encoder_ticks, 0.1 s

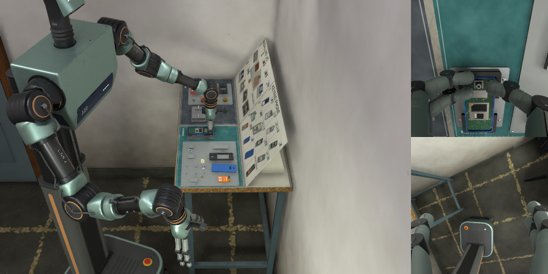R joints 23 11 95 23 -105 95, 565 -248 1113, 21 21 -96, 3 -98 -21, 126, tips 0 -75 146, 12 74 147, -12 74 147. L joints -2 39 55 46 -62 83, 333 572 846, 0 0 -100, 30 -95 0, 13, tips 0 16 130, 12 -15 131, -12 -15 131. Torso joints 945. Base. Camera 895 -1012 2269, -26 70 -66, 94 34 -1
2312,2170,3126,2315,853,3127,126,0,-75,146,12,74,147,-12,74,147,2031,2496,2675,2568,1341,2994,13,0,16,130,12,-15,131,-12,-15,131,945,0,0,2048

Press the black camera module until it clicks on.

2312,2170,3126,2315,853,3127,126,0,-75,146,12,74,147,-12,74,147,2028,2498,2678,2570,1340,2995,14,0,15,130,12,-15,131,-12,-15,131,945,0,0,2048
